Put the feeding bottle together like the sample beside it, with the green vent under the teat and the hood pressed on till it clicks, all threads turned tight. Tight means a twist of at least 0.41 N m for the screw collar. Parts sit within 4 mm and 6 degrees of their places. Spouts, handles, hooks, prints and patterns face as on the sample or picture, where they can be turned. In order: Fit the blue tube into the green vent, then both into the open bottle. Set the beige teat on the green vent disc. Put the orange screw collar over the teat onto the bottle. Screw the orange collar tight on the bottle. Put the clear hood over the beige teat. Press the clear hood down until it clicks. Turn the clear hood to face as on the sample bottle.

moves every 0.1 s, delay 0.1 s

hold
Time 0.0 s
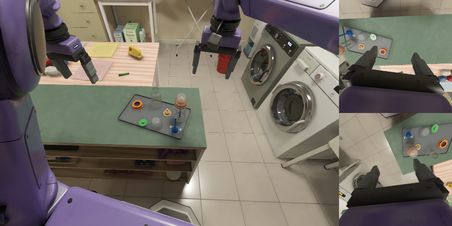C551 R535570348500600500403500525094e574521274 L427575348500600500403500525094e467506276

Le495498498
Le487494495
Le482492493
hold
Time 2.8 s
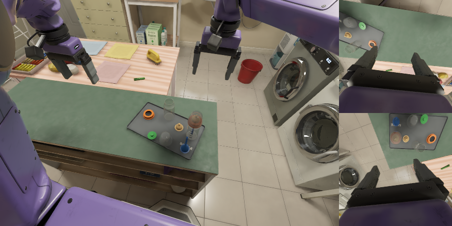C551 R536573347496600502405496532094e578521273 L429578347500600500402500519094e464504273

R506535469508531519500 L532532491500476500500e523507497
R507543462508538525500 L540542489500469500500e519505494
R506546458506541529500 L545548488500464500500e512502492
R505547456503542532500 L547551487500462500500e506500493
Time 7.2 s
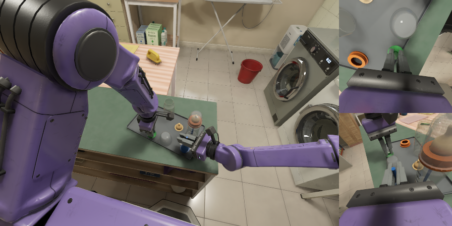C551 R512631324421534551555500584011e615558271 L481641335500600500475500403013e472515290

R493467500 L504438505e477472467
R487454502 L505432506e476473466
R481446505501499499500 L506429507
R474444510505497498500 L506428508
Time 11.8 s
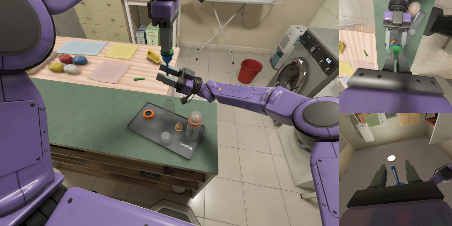C551 R491578363407466514486500401050e581558291 L500557362500600500475500403013e458510290

R507503498
R516507498
R526510497
R536518498500499500525e517508496
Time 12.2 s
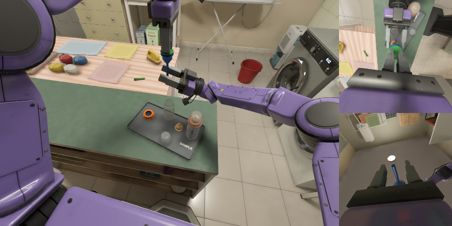C551 R497580362407466514486500401050e584559291 L500557362500600500475500403013e458510290

R544525500e518512495
R547533503497498500500
R546537505490497500500
R539537505478493500500
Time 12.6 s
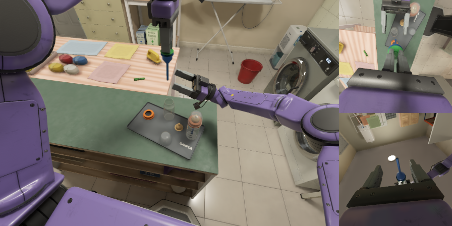C551 R512590363407467513488494401075e589564289 L500557362500600500475500403013e457510289

R531533504464489500500
R524529503452485500500
R519526503443484499500
R515525502439484499500e500502500
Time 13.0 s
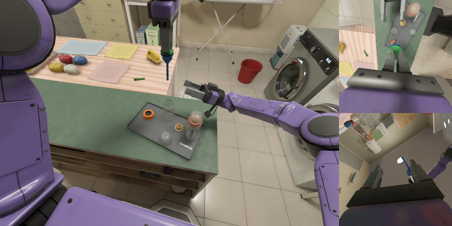C551 R520600365404475514503444417075e592569289 L500557362500600500475500403013e458510290

R513525502436486499500e499500501
R512525501436488500500e498501502 L500502500
R511526500435490500500e498501502 L500506501
R510527499435491500500e498502501 L501514502
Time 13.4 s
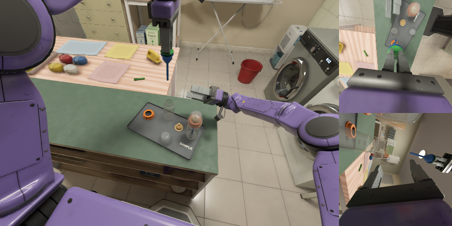C551 R524607365402485514510406467075e591569289 L500557362500600500475500403013e458510290

R509527498435493500500e498502502 L502522503
R508528497435495500500e498500501 L503530504
R507529496435497500500 L503536504
R505528495435499500500 L503540504
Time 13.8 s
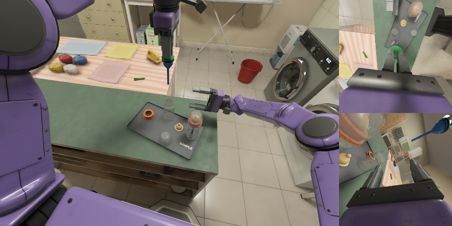C551 R527618364401497515509413548075e591569289 L501568363500600500475500403013e458510291

R505528493434500500500 L502542503e501505507
R505528492435502500500 L501541502e500505507
R505527492436503500500 L500538501e500505506
R505523492444504499500 L500532500e501504505
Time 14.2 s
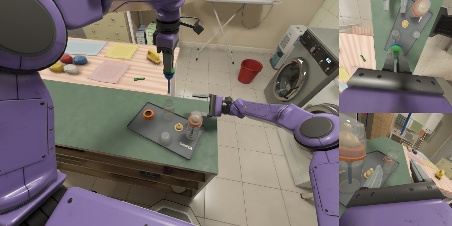C551 R528627362401508514510467594075e590569289 L501581364500600500475500403013e458512293

R505518493456504499500 L500525499e502503504
R504511496471503499500 L500516499e501502502
R502506497484502500500 Le501501501
hold
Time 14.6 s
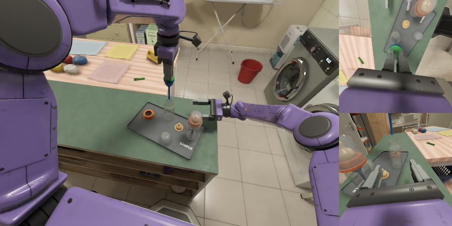C551 R529631360402514513513499599075e590568290 L501586364500600500475500403013e459513294

hold
R500500500
hold
L500500500500500501496
L500504500500500501504
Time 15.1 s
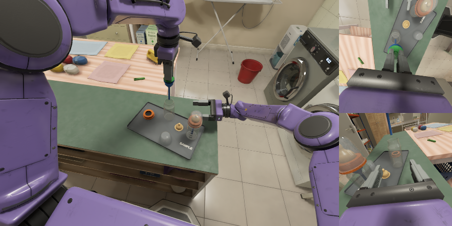C551 R530631360402514514514500599075e590568290 L501586364500600500475500403013e459513294

L500510500
L500518500
L500526500
L500531500
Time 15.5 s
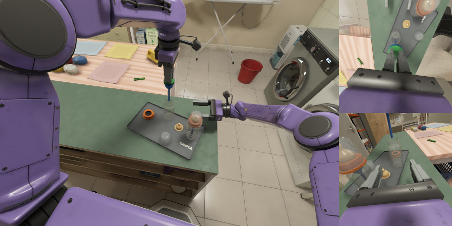C551 R529631360402514514514500599075e590568290 L501591364499600500475500403013e460513295

L500534500
L500534500
L500534500
L500534500
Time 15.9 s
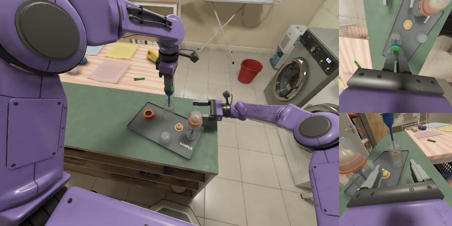C551 R529631360402514514514500599075e590568290 L501604364499600500475500403013e462516297

L500533500
L499531500e501509510
L499528500
L500524499
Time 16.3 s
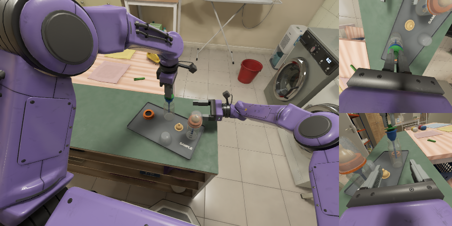C551 R529631360402514514514500599075e590568290 L501614364499600500475500403013e463519300

L500520500
L500518500
L500516500
L500517500
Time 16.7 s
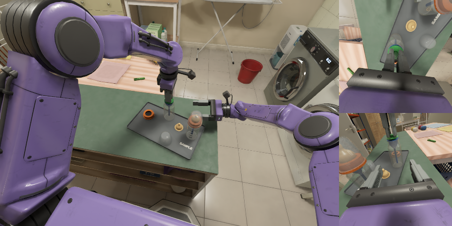C551 R529631360402514514514500599075e590568290 L501619364500600500475500403013e464521302

L500517500
L500520500
L500521500
L500520500
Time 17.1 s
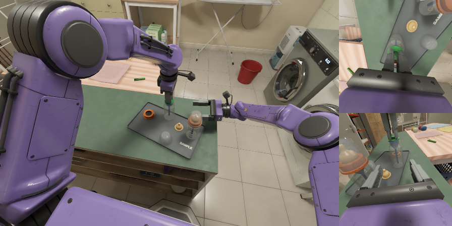C551 R530630361402514514514500599075e590568291 L501620366500600502475502403013e464522304

L499519500
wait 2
L500514500
L500509500
L500504500
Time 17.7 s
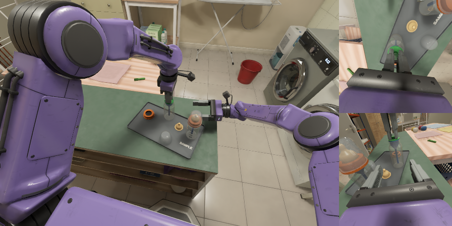C551 R529630361402514514514500599075e590568291 L501620365500600502475501403013e464522304

L500500500
hold
L500499499499501500512
hold
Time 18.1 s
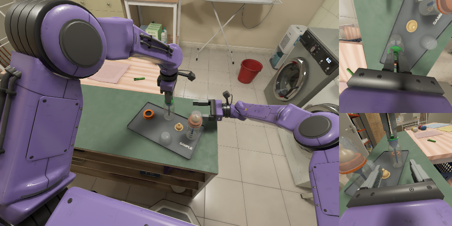C551 R529631360402514513514500599075e590568290 L501619364500600500475500403025e464521302

hold
hold
hold
L500497499
L501493498500499500525
